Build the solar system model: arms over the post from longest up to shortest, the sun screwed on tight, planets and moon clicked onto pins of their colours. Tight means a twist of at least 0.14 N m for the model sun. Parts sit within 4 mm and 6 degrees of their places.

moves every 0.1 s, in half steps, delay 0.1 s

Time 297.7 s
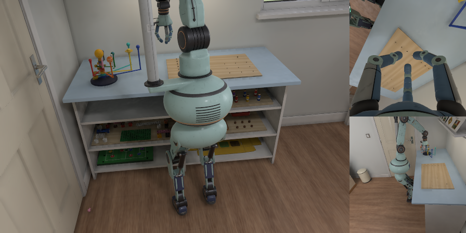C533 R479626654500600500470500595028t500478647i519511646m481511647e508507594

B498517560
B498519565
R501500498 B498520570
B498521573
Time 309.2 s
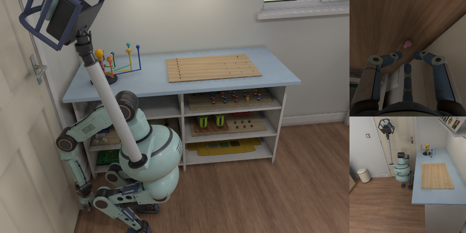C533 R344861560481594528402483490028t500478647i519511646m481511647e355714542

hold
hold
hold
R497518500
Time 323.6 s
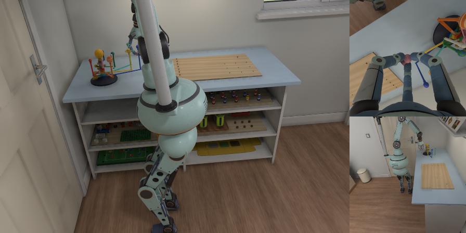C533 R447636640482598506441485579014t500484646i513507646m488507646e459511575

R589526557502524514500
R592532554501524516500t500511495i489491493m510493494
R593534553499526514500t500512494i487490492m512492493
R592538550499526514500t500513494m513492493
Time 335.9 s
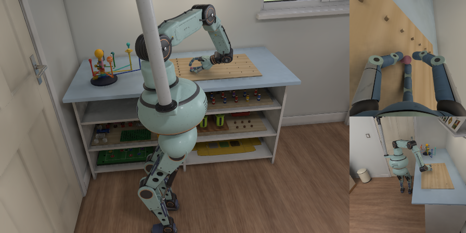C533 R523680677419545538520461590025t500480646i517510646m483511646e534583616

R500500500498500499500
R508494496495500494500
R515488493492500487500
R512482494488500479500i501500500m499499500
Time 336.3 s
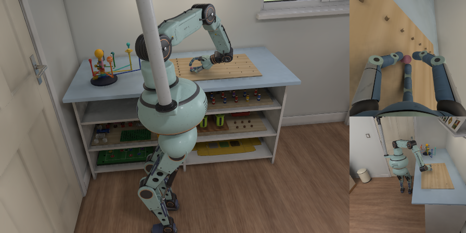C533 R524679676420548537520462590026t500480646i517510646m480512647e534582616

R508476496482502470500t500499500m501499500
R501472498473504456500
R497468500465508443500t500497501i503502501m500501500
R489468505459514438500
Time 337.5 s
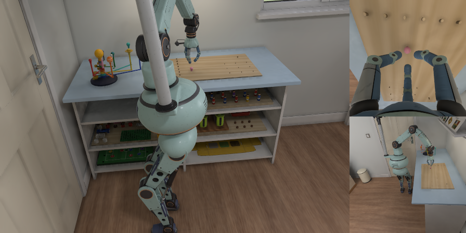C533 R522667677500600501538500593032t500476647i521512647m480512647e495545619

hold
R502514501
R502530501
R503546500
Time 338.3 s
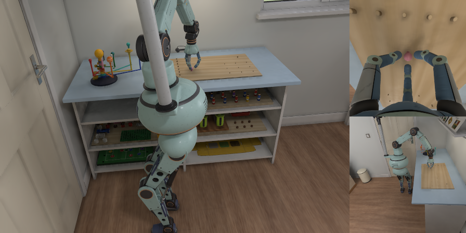C533 R522678677500600500538500592032t500476647i521512647m480512647e496553623

hold
hold
Rt500506500i495497500m505497500
hold
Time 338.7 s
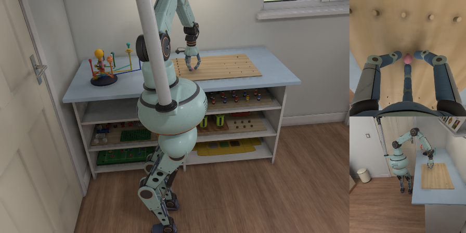C533 R522680677500600500538500592031t500477647i521512647m480512647e496553624

Rt500506500i495497500m505497500
Rt500506500i495497500m505497500
Rt500505500i495497500m505497500
Ri495497500m505497500
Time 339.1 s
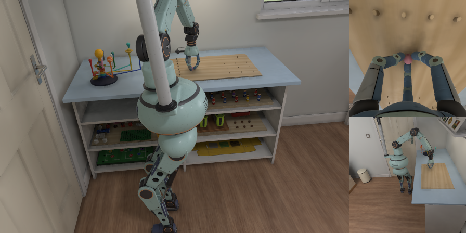C533 R522680677500600500538500592017t500484647i515509647m485509647e496553624

Rt500508496i490494494m510494494
Rt500516491i480489487m520489487
Rt500522486i473484479m527485479
Rt500521488i474485481m526485481
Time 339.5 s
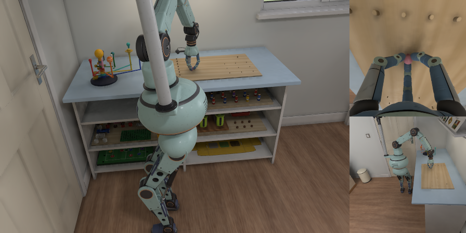C533 R522680677500600500538500592013t500487646i513508647m487507647e496553624

Rt500520488
hold
hold
R500486500
R500472500
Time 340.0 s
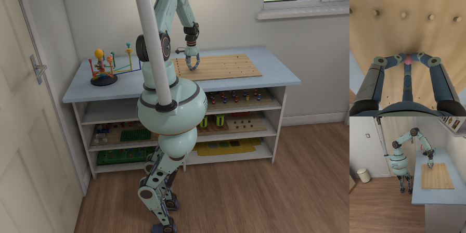C533 R522680677500600500538500592013t500487646i513508646m487507646e496553624

R494464498
R487462498500502500500
R469462492500506500500
R448462487500510500500
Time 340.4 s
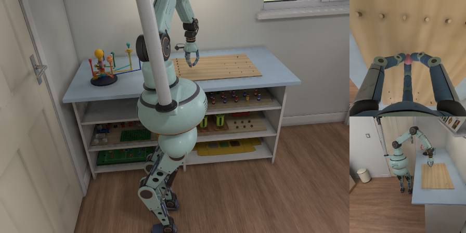C533 R521672677500600500539500592013t500487646i513508646m487507646e495548621

R427458482500514500500
R412452478500518500500i476484481m526486481
R408448477500522500500
R409448479499524502500
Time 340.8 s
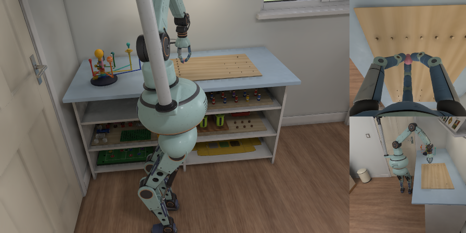C533 R506663673500600501548499588013t500487646i513508646m487507646e485538616

R409450479499526502500
R409452479499528502500
R410452477499530502500
R410452477497530500500
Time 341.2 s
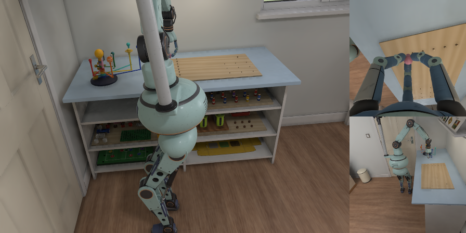C533 R486652669500600501564499577013t500487646i513508646m487507646e473528607

R405454478499530502500
R403458477499532502500
R406464476499534502500
R403468477499534502500
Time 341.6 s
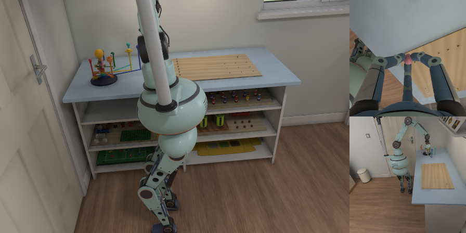C533 R463641663500600500582500557013t500487646i513508646m487507646e461521595

R400470477500532500500
R400474477500532500500
R400478474499532502500
R397482475499532502500
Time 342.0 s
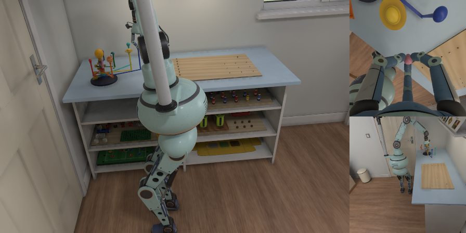C533 R444635658501600500592499538013t500487646i513508646m487507646e454519590

R397486475499530502500
R399488476499528502500
R399490476499526502500
R396492476500526500500
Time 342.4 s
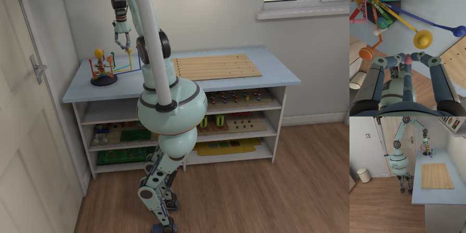C533 R422632653501600500599499516013t500487646i513508646m487507646e447519586

R394492475502524501500
R399492476500520503500
R416496479499516502500
R435502485499512502500
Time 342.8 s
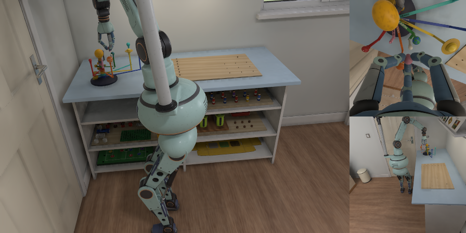C533 R399630647500600500600500499013t500487646i513508646m487507646e438522584

R457516491
R479524495500502500500
R494518498
hold
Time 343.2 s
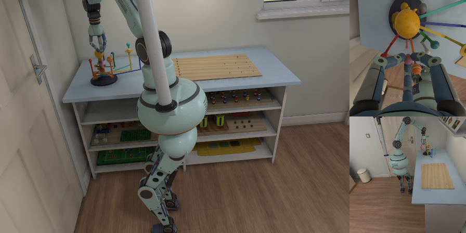C533 R389633645501600500600499493013t500487646i513508646m487507646e433525585

R500500500500500503500
hold
hold
R498512503
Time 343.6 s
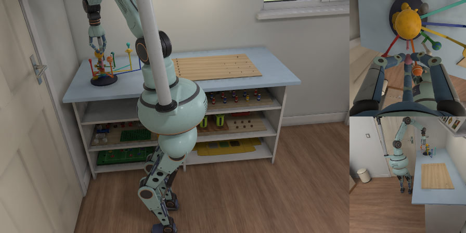C533 R389634645500600500600500493013t500487646i513508646m487507646e433525585

R496526505
R496530502
R497526500
R499520502
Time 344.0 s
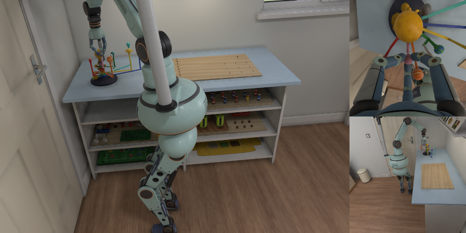C533 R388638645500600500600500493013t500487646i513508646m487507646e431527587

R499516502
R501514498506500502500
R503512492512500504500
R503510492509500504500t500519489i476484483
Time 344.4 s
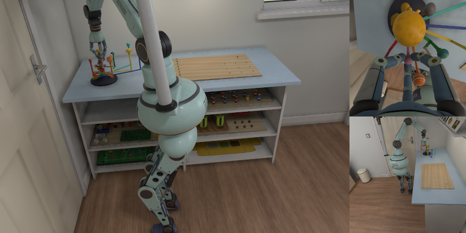C533 R388642645499600501600501493013t500487646i513508646m487507646e431528587

R502512497
R503516500502500501500
R500518500
R500516500
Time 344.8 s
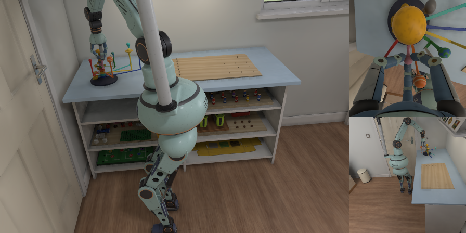C533 R389643644497600506600504493013t500487646i513508646m487507646e431526586

hold
Ri475485482m525486482
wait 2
R499506502
R498496503495500496500
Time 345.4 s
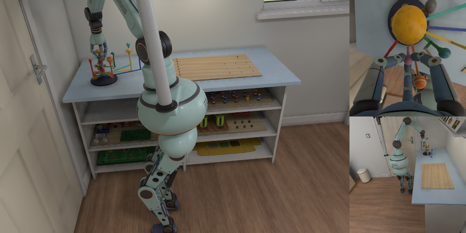C533 R389643644496600507600504493013t500487646i513508646m487507646e431526585

R498494506491500496500
R497494508489500495500
R498490506492500497500
R498488503
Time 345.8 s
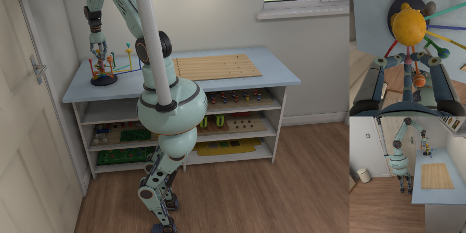C533 R388642645499600502600501493013t500487646i513508646m487507646e430528587

R500490500
hold
hold
R501500498
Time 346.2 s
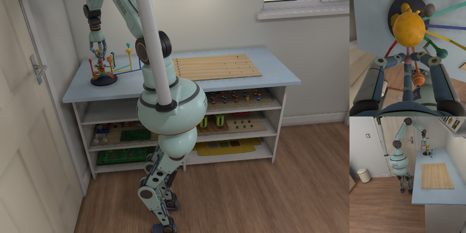C533 R388641646500600500600500493013t500486646i513508646m488507646e431528588

R501504498t500516492i480489488m519489488
Rt500505498i493496497m507496497
Rt500499500i501500500m499500500
Rt500497500i503501500m498501500
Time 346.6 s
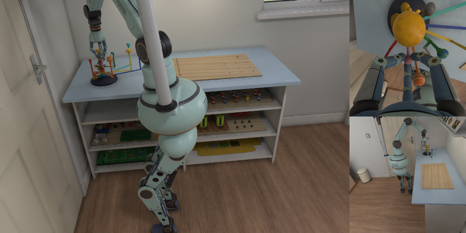C533 R388641646500600500600500493015t500486647i514508647m487508647e430528588

Rt500495499i504502499m496502499
Rt500493500i506503500m495503500
Ri504502500m495503500
Rm497502500
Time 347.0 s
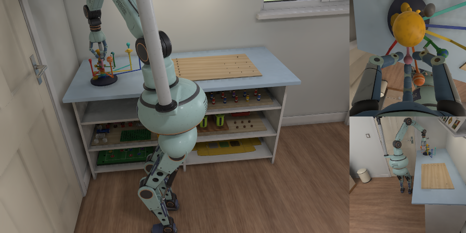C533 R388641646500600500600500493026t500479646i519511646m482510646e430528588

R500498500m499501500
R500486500
R501470498
R502452497
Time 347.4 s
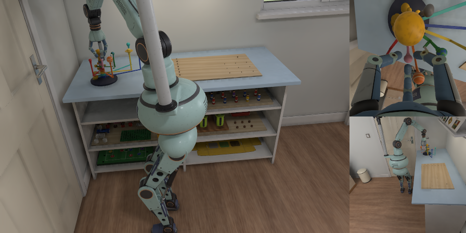C533 R388639646500600500600500493030t500477647i520511646m480511646e431528588

R506442492t500494500i505503500m495503500
R519450477t500485500i513508500m487508500
R533464457
R546476444
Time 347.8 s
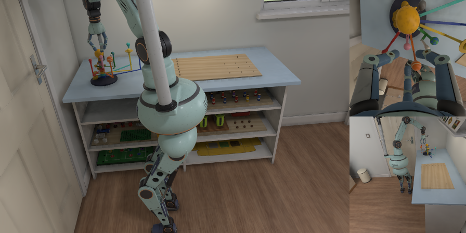C533 R391629642499600500600501493047t500467647i527516647m473516646e435522582

R549482439m496502500
R541486451
R526490467
R512496484
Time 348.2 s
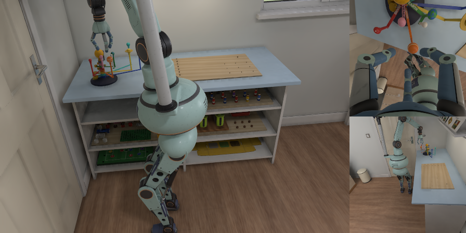C533 R400625631499600501600501493060t500462647i533519647m467519646e443514572

hold
hold
R500500500
hold
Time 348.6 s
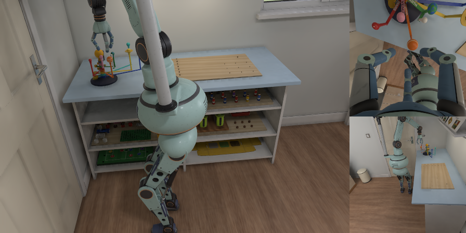C533 R401624630500600500600500493060t500462647i533519647m467519646e444513570

hold
hold
hold
hold
